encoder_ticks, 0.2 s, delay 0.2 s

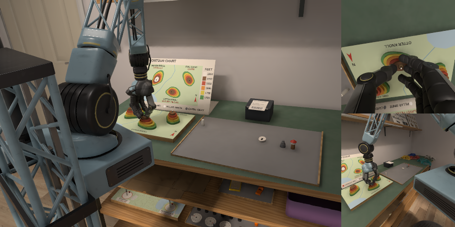R joints -25 39 17 114 -19 30 -42, 514 379 96, -2 2 -100, -14 99 2, 16, tips 0 -15 175, 30 10 177, 0 25 179, -30 11 177. Torso joints 565. Base. Camera -219 -661 661, 59 69 -42, 73 -68 -9
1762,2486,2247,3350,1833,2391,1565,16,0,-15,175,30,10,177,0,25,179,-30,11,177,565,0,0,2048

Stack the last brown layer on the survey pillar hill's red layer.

1761,2485,2246,3349,1832,2394,1566,30,0,-29,176,30,26,178,0,27,178,-30,26,178,565,0,0,2048
